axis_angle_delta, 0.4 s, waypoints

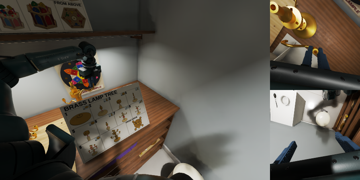R 349 -400 416, -1 0 -100, 0 100 0, 110. L 433 480 261, 0 19 -98, 100 -7 -1, 15. Base. Head 25 35. Camera 109 37 555, 74 35 -57, 42 -91 0

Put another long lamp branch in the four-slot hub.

right position: 0.0 0.0 0.0
left position: 6.8 5.2 -1.1; rotation: 0.07 -0.06 1.00 19.2; gripper: 0.0
base: 0.0 0.0 0.0
head: -0.1 0.0
